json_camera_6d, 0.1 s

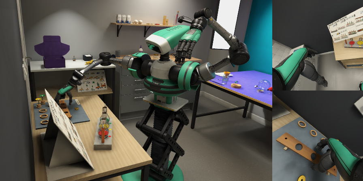R -489 92 1487, -6 94 33, -90 10 -43, 56, tips 15 11 124, 24 82 126, 7 82 125, -10 41 66, -21 39 60. L 222 -151 1010, -6 95 32, 63 -22 74, 96, tips 15 12 123, 21 -106 124, 4 -106 125, -13 -107 122, -28 -104 102. Base. Camera 656, 5 -95 -32
{"right": {"position": [-0.489, 0.092, 1.487], "rotation": [0.434, 0.326, -0.840, -0.899, 0.097, -0.427], "gripper": 0.056, "thumb": [0.015, 0.011, 0.124], "index": [0.024, 0.082, 0.126], "middle": [0.007, 0.082, 0.125], "ring": [-0.010, 0.041, 0.066], "little": [-0.021, 0.039, 0.060]}, "left": {"position": [0.222, -0.151, 1.010], "rotation": [-0.771, -0.246, 0.588, 0.635, -0.215, 0.742], "gripper": 0.096, "thumb": [0.015, 0.012, 0.123], "index": [0.021, -0.106, 0.124], "middle": [0.004, -0.106, 0.125], "ring": [-0.013, -0.107, 0.122], "little": [-0.028, -0.104, 0.102]}, "base": [0.000, 0.000, 0.000]}

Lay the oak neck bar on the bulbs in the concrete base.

{"right": {"position": [-0.489, 0.091, 1.487], "rotation": [0.435, 0.318, -0.842, -0.899, 0.097, -0.428], "gripper": 0.055, "thumb": [0.015, 0.011, 0.124], "index": [0.024, 0.082, 0.126], "middle": [0.007, 0.082, 0.125], "ring": [-0.010, 0.041, 0.065], "little": [-0.021, 0.039, 0.060]}, "left": {"position": [0.222, -0.151, 1.010], "rotation": [-0.771, -0.246, 0.588, 0.635, -0.215, 0.742], "gripper": 0.096, "thumb": [0.015, 0.012, 0.123], "index": [0.021, -0.106, 0.124], "middle": [0.004, -0.106, 0.125], "ring": [-0.013, -0.107, 0.122], "little": [-0.028, -0.104, 0.102]}, "base": [0.000, 0.000, 0.000]}
